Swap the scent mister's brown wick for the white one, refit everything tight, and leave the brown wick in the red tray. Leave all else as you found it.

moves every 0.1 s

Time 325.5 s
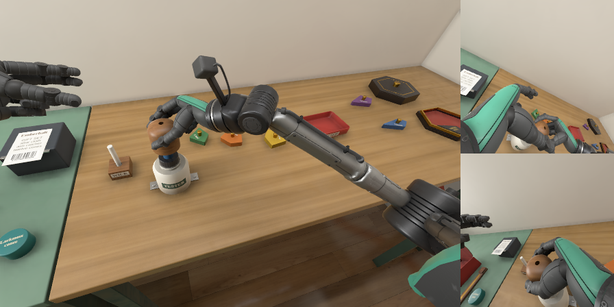C546 R464572336421557477472500596042t516514624i524568625m506573625r490544556l478542551e583577292 L442541323585532541548482414096t515512623i523396625m506395625r490460569l479461562e399587228 E483539

R514499485t497531493i498487496m500485495 L502504503507512505500t500489501i501514500m500512500
R523500475502500500500t497533492i498486496 L503507504511519508500t500488501i501512500m500512500
R529502469503499500500 L503510506515524510500t500488500i500505500m500512500
R530512468503499501500i498487496 L504511506517527511500t500493500m500506500
R526523471503500501500 L505510507517527512500t500492500i499506500m500503500r500500499l501500499
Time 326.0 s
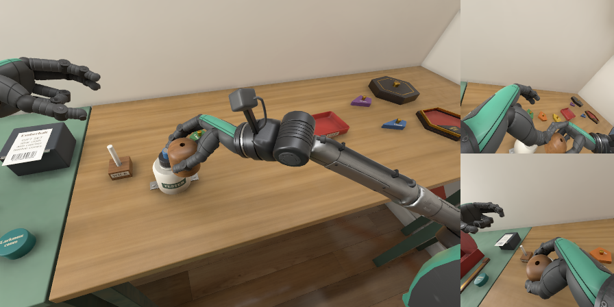C546 R477575322421558480472495596041t516514624i524567625m506573625r490544556l478542551e598574282 L445546325591539513509511401067t515494624i524412625m506412625r490460566l478461560e400587230 E483539

R517536480503500501500 L505510507517528512500t500498500i500502500m500502500r499500500l501500500
R509544489t496529494i498489497m499486496 L505511507517528512500t500495500i500502500m500503500
R503547496t495526495i498490497m499488496 L505511507518528512500t500485499i500506500m500509499r500500498l500500498
R501545499t496528494i498489497m500487495 L506511507518528512500t500498500i500502500m500501500r501500500l500501500
R500537500t497531493i498488497m500485495 L507510506517528512500t500504500i500499500m500499500r500500501l500500501
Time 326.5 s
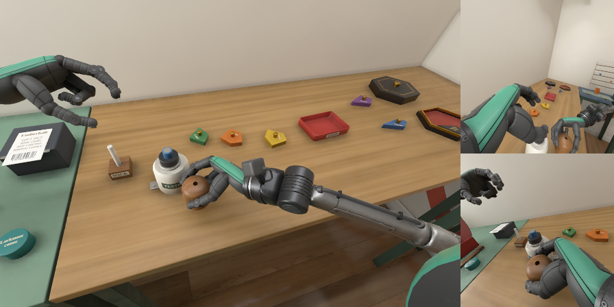C546 R481598318421558481472493596042t516514624i524567625m506573625r490544556l478542551e604575269 L448553327579559483455537419052t515485624i523418625m506417625r490460565l479461559e402582245 E483539

R501528499t497533492i498487496 L508510505517528512500l500500501
R500518500 L508510505518528512500
R500513500t497522496i499491498m500489497 L507510505518528512500
R500507500t499508499i500497499m500496499 L508510505517528512500
Rt500499500i500501500m500501500 L509510504517528512500e506471526
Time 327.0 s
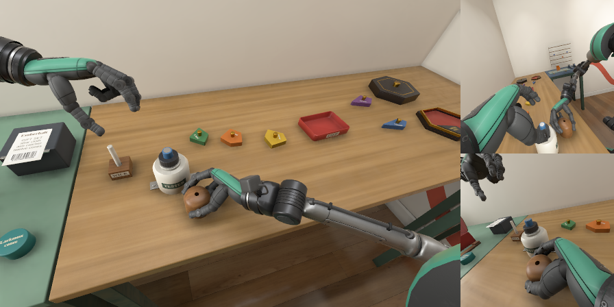C546 R481606318421558481472493596043t517513624i525568625m507574625r490543555l478542551e603578267 L451559329551580470415542467060t515491624i523416625m506415625r490460566l478461560e407570263 E483539

Rt500499500i499501500m500501500 L509511504518528512500e500467521
R500500500501500500500t499499500i499502500m500502500 L508511504518528511500e498464518
Rt499499500i500502500m500502500 L508511503518528511500e500465516
R500499500500500500500t499496500i500507500m500506500r500500502l500499501 L509511502518528512500e502467514
Rt498490500i500517500m500511500r500497503 L511513503518528512500e505470513
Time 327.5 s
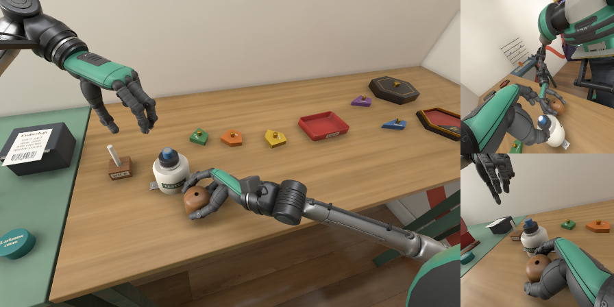C546 R481606318421558481472493596054t516508624i524575625m507579625r490543556l478541551e603578267 L454566331518596481406523527060t515491624i523415625m506415625r490460566l478461560e408552272 E483539

R501498500t498486500i500520500m500515500r500498506l500499504e502496504 L514516504517527511500e507473512
R506491501t499491500i500515500r500499504l501499503 L520523505516525510500e510479511
R513482503t500498500r500500502l501499506 L525529506514522509500e515490510
R521472506t500503500m499502500r500500502 L524527506509514506500e517499509
R527466510499500500500l500499504 L520520505504506502500e512501506
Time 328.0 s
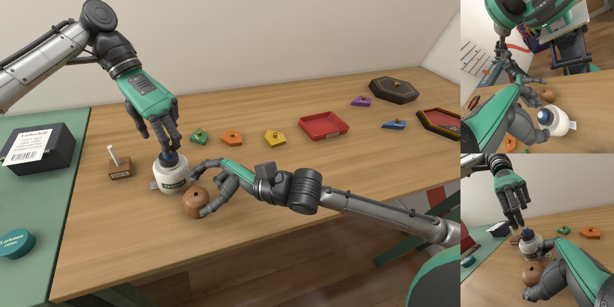C546 R488597320421558481472492596078t515500624i524593626m506593625r490541562l479539558e608570269 L463579335500600500421500562060t515491624i523415625m506415625r490460566l478461560e414544278 E483539

R530466518498499500500m500501500r500500502l500500502 L511511503
R531470525498499500500r500500502 L503504501500500500500
R530475530498500499500r500500502
R530479532497500499500r500500502
R530481532497500500500
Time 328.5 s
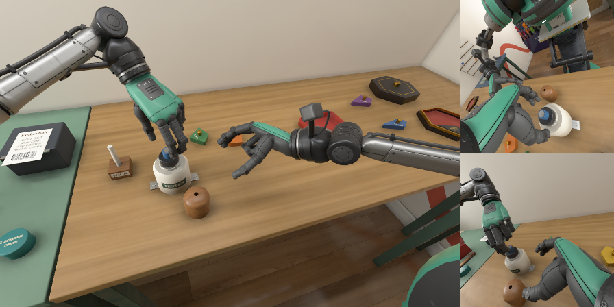C546 R503584332422559479471496596078t515500624i524593626m507593625r490541565l478539559e617543273 L465580335500600500422500562060t515491624i523415625m506415625r490460566l478461560e416544279 E483539

R529480533497500500500r500499501
R524483528497500500500
R518486521
R511492511
R504497504499500500500
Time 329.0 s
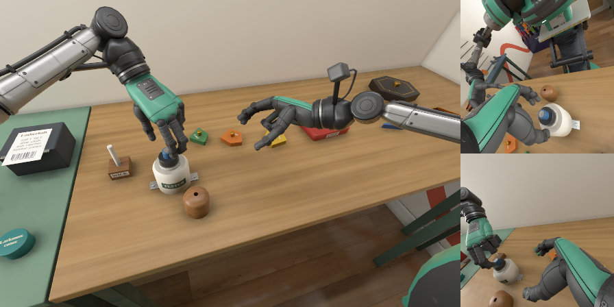C546 R514576345422558477471499596078t515500624i524593626m507593625r490540566l478539559e618538272 L465580335500600500422500562060t515491624i523415625m506415625r490460566l478461560e416544279 E483539

R500500500 L500499499
hold
Lt500498500i500501500m500501500
L501507499t500496500
L502517498t500499500
L502523498t500498500i500501500m500501500
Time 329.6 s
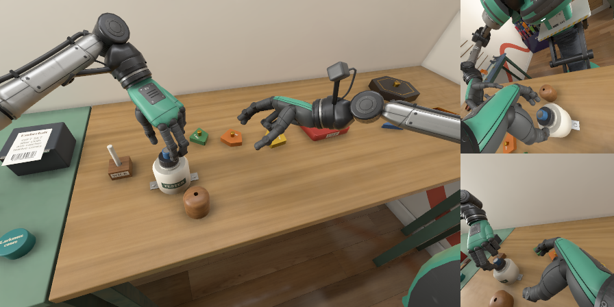C546 R514576345422557477472500596078t515500624i524593626m507593625r490540566l478539559e618538273 L466582335500600500422500562057t515488624i523416625m506416625r490460566l478461560e416545278 E483539

L501522499
L501515499t500494500i500506500m500506500
Lt500489500i500512500m500512500
Lt500489500i500512500m500512500
Lt500497500i500504500m500504500
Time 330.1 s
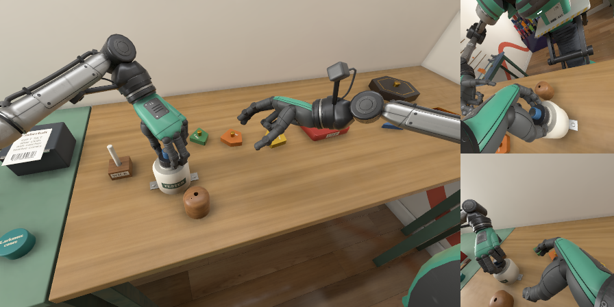C546 R514576345422557477472500596078t515500624i524593626m507593625r490540566l478539559e618538273 L466590334500600500422500562039t515480625i523427626m506426626r490460566l478461560e416549278 E483539

Lt500492498i500501499m500502498r500500499l501500499
Lt501481495i499506498m500507497r500500497l501500497
Lt502473492i499511497m500512496
Lr500500497l501500497
L501499500500497500500t502473492i499514497m500515496r500500497
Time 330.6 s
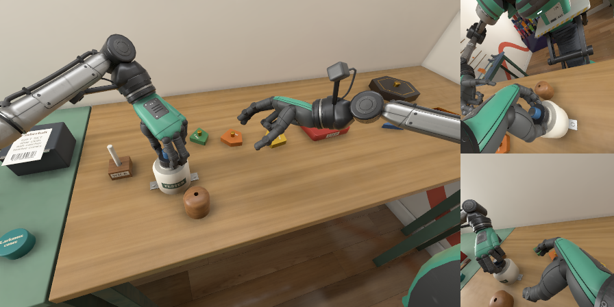C546 R514576345422557477472500596078t515500624i524593626m507593625r490540566l478539559e618538272 L466590334500600500422500562036t515478624i524427625m506426625r490460563l479461557e416549278 E483539

L501498500500493500500l500500498
L500498499500477500500r500500497l500500498
L500499499500456500500l500500498e461509475
L500498500500444500500r500499497l500499498
L500498500500441500500
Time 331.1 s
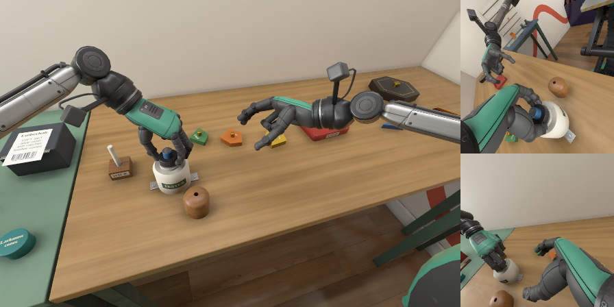C546 R514576345421557477472500596078t515500624i524593626m507593625r490540566l478539559e618538273 L466591335499600500401499511036t516478624i524428625m507427625r490460559l479460553e402552269 E483539

L500498500500443499500
L500498500500446499500r500499499l500499498
L501498500499448499500
L501498500499448499500
L500499500499447500500r500499499l500499500
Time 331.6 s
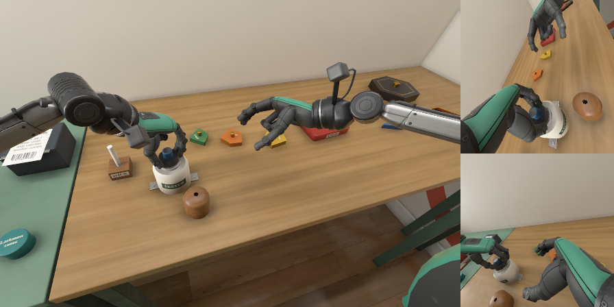C546 R514576345422557477471500596078t515500624i524593626m507593625r490540566l478539559e618538273 L467591335500600499437499423036t515478624i524428625m507427625r490459557l478459551e391552257 E483539

L500499500499444500500
L500499501499442500500
L500499501499440500500r499499499
L499500501499439501500
L499500502498439501500
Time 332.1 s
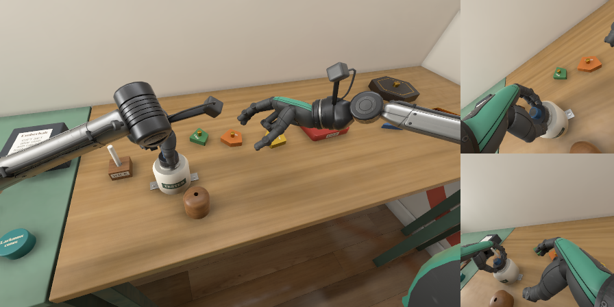C546 R514576345422557477471500596078t515500624i524593626m507593625r490540566l478539559e618538273 L467590335501600501546500411036t516478624i524429625m507427625r489457556l478458551e402556267 E483539

L499500501498441501500e544491533
L501501500497444500500e535456533
L500501500497446500500e532436530
L499501499497444500500t504472492e537439523
L499501499497442500500e541455517
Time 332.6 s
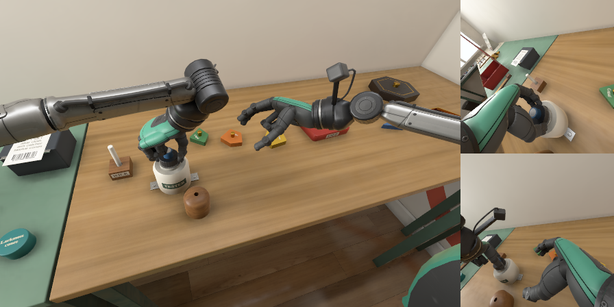C546 R514576345422557477471500596078t515500624i524593626m507593625r490540566l478539559e618539273 L466590336500600501600500493035t516478624i524429625m507427625r489457556l478458551e422536282 E483539

L500500499498456500500e531473509
L500500499499476500500t503476493i498510498m499512497
L500500499499490499500t501490498i499504499m500505499e507494501
Lt500501500i501500500m501500500
L501501499499502499500t499501500i500499500m500499500
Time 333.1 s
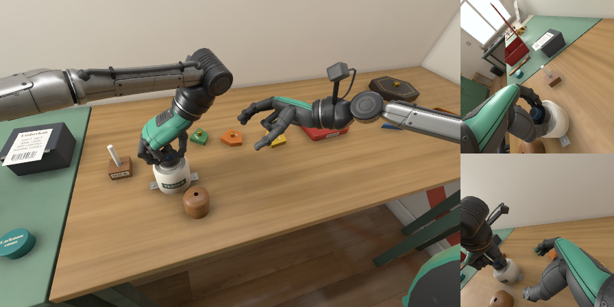C546 R514576345422557477472500596078t515500624i524593626m507593625r490540566l478539559e618538273 L466589335500600501596500526038t517480624i525427625m507426625r489457556l478458551e431528284 E483539

L501501500499508500500t499501500i500499500m500498500
L501500500500526500500t499502500i500498500m500498500e487488496
L501499500501546499500t499505500i500496500m500496500r500500501
L501499499501557499500t499507500i500493500m500493500r500501502l500500503e465479487
L501499498501559500500t499505500i499494500m500493500r500502506l501502505
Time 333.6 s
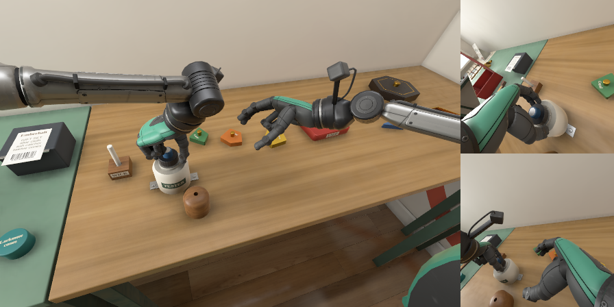C546 R514576345421557477472500596078t515500624i524593626m507593625r490540566l478539559e618538273 L467590335500600500595500469049t516485625i524422625m507421625r490458557l478458552e421522281 E483539

L500499498501559500500i499498500m500498500r500501504l501503506
L501499499501559499500m500502500l501502504e455489474
L501498499501560499500r501502503l500500502
L500498498501559499500t500499500r501502503l500500502e459497469
L499499499502555499500r500501503
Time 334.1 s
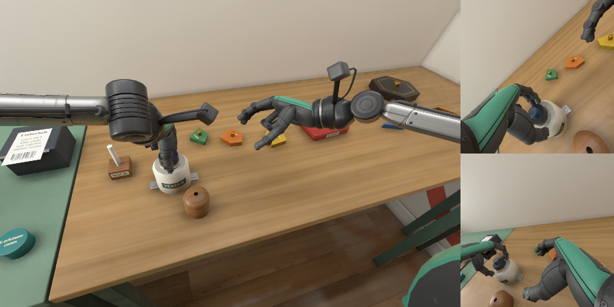C546 R514576345421557477472500596078t515500624i524593626m507593625r490540566l478539559e618538273 L467590335500600499516499401053t515487624i523420625m507420625r490461563l478460558e399518268 E483539

L499499500502551499500l501500501
L499499500501546499500r500499501l501500501e482505483
L499499501501541499500r500499501
L499499502501538499500
L498499502501537499500r500500501
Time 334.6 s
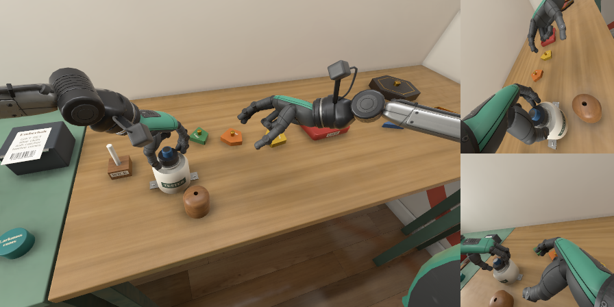C547 R514575345421557477472500596078t515500624i524593626m507593625r490540566l478539559e618538272 L467589334500600500433500426052t515487624i523420625m507420625r490460566l479461560e390520260 E483539

L498499501501538500500e499534504
L498500501501540500500e503547506
L498501500501543500500e513546513
L498501500500550500500
L499501500501557501500
